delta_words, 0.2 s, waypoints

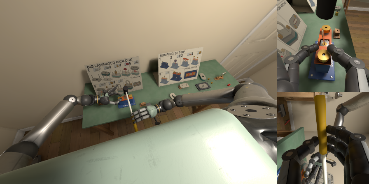R -23 574 155, -92 6 -39, -1 -99 -12, 12, tips 0 -16 145, 23 14 146, 0 14 147, -23 13 146. L -144 636 337, 89 36 29, 30 3 -95, 16, tips 0 18 145, 23 -100 132, 0 -16 147, -23 -103 129. Base. Head -16 58. Camera 1599, 0 85 52, 100 0 0

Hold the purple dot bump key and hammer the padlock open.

R right 2 near 3 tipaway 0 close 12t500521490i500489496m500487495r500488495 L right 1 up 1 near 3 cw 1 open 1t500501500i500497497m500499500r500500500 B500500500 E501500
